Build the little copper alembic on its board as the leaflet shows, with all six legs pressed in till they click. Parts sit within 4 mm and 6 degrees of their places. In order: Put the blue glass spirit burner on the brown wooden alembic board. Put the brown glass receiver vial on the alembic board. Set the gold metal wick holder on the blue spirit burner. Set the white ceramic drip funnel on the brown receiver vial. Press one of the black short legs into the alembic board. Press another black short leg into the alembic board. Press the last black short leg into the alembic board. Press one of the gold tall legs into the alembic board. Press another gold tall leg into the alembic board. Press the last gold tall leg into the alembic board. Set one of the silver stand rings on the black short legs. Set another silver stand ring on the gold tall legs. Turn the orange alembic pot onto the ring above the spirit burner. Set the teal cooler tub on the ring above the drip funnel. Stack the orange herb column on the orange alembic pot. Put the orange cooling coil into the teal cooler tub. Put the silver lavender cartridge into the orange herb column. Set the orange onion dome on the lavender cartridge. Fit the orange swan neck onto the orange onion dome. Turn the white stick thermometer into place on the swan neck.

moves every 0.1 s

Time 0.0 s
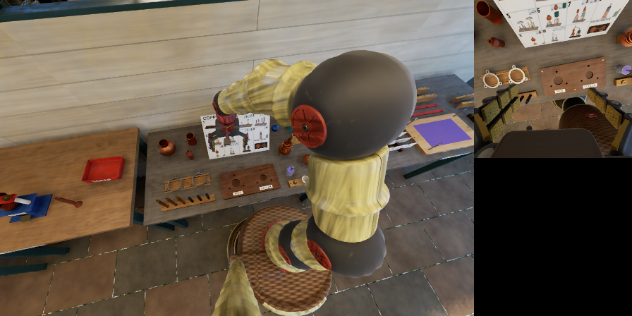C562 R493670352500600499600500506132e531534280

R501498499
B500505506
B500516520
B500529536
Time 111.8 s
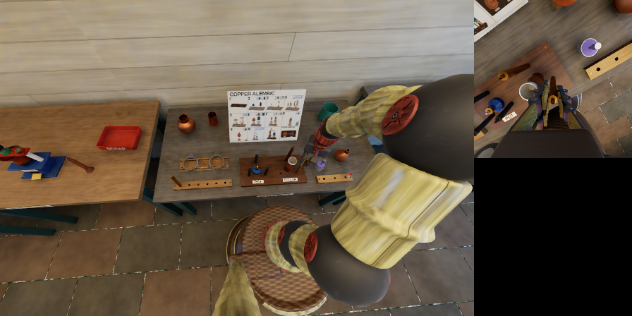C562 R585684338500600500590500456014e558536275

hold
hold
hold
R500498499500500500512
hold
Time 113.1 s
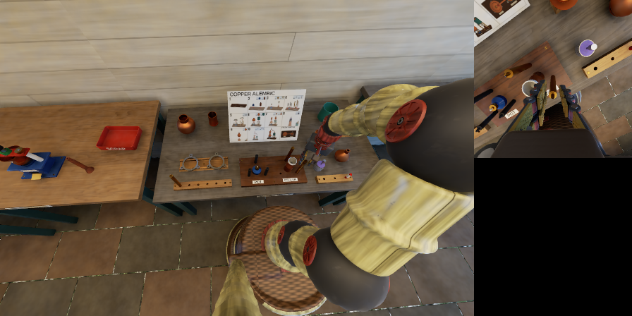C562 R585678338500600500590501456027e557534271

R495459499
R483464497
R469474495
R455485494
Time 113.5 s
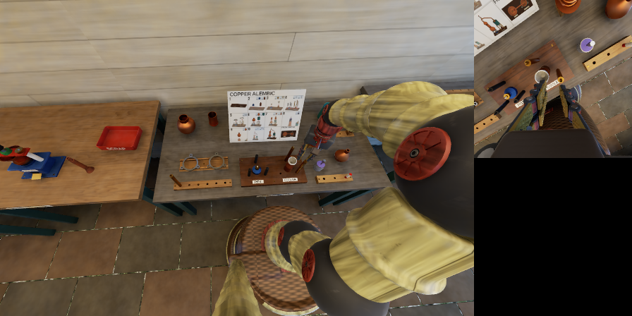C562 R579666337500600501590500456027e551531260

R446492494
R442496493
R441497492
R441498492
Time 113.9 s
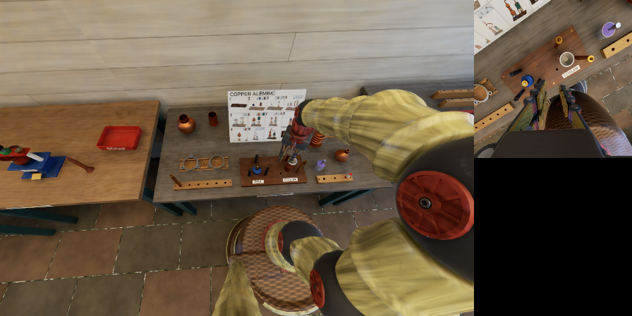C562 R554663335501600500590499456027e548530253

R442498492
R442499492
R442499492
R442498492
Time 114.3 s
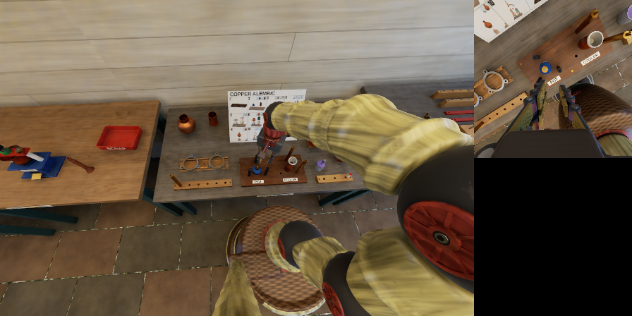C562 R530663332502600501590499456027e547530251

R442498492
R442498492
R442498492
R442497492
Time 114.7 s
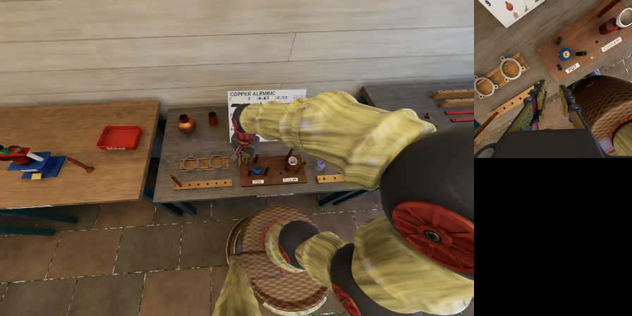C562 R507662330502600501590499456027e545530254

R442498492
R442498492
R442498492
R442498492
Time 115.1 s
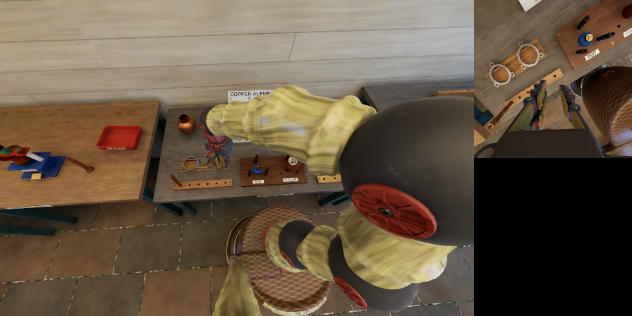C562 R487662328502600501590499456027e539531261

R442498492499501502500
R442497492
R442497492
R443497492
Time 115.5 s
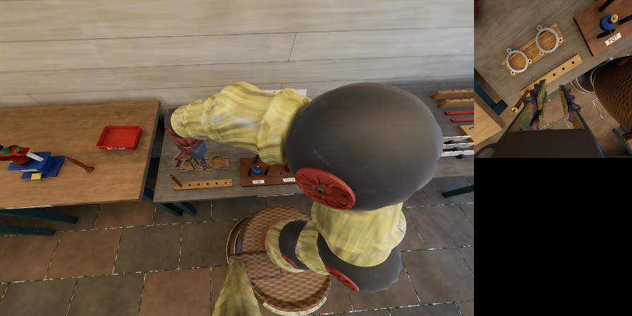C562 R461661325501600500589499455027e528533267

R443498492
R442498492
R444500492
R448504493
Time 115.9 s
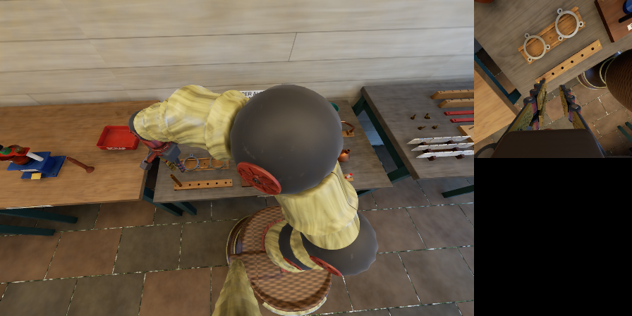C562 R438661322501600500589499455027e515537272

R457509494
R472513496
R486513497
R496507498
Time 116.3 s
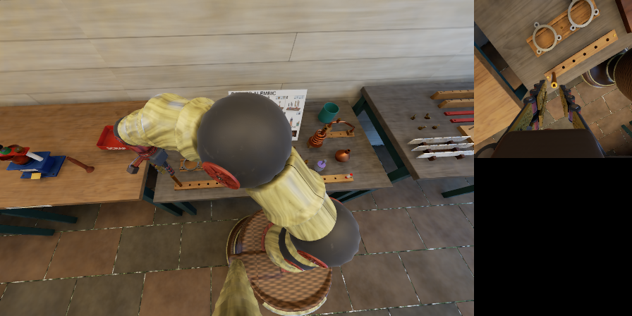C562 R428665321501600500589499455027e505541275

hold
hold
hold
hold
